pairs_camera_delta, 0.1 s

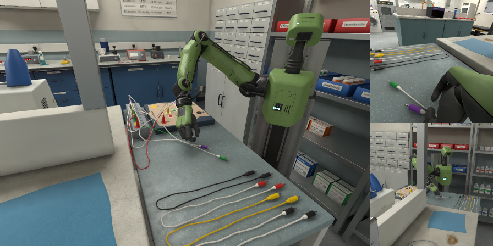R 45 64 721, 43 87 24, -38 41 -83, 6, tips 18 32 106, 18 62 108, 6 43 74, -10 40 66. Base. Camera 411, 1 -89 -45

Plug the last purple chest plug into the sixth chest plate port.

position x=+3 y=+3 z=+1 rotation rx=+0.2 ry=-0.6 rz=+0.6 grip=+1 index index_x=+0 index_y=+0 index_z=+0 middle middle_x=+0 middle_y=+0 middle_z=+0 ring ring_x=+0 ring_y=+0 ring_z=+0 | base forward=+0 left=+0 turn_left=+0.0
